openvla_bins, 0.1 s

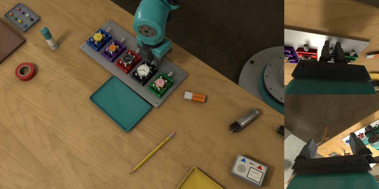R 72 -545 892, 9 43 90, 36 83 -43, 94. L 43 -116 1017, 12 44 89, 75 55 -37, 17. Camera 1699, -9 -42 -90

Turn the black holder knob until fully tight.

128 128 128 128 128 128 255 129 129 128 144 112 134 45
